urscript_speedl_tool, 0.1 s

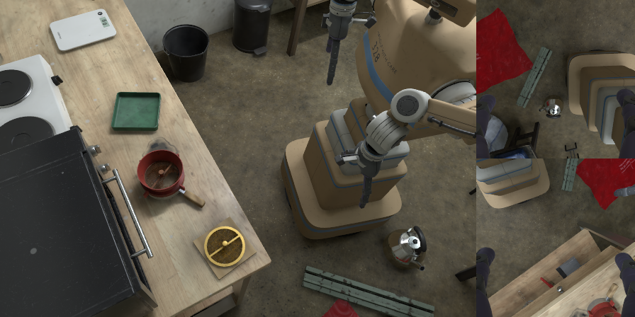R 282 715 716, 4 98 -19, -16 -18 -97, 126, tips 0 -74 146, 0 74 147. L 355 878 448, 0 100 0, -21 0 98, 126, tips 0 75 146, 0 -74 147. Base. Camera 1823, 4 87 50, 100 -5 0

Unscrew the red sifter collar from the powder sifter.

speedl(in_tool([-0.318, 0.030, 0.111, -0.40, -0.06, 1.64]), a=5) # right
rq_move(0) # right
set_thumb([0.000, 0.000, 0.000]) # right
set_index([0.000, 0.000, 0.000]) # right
speedl(in_tool([0.000, 0.000, 0.000, 0.00, 0.00, 0.00]), a=5) # left
rq_move(0) # left
set_thumb([0.000, 0.000, 0.000]) # left
set_index([0.000, 0.000, 0.000]) # left
set_base([0.000, 0.000, 0.00])
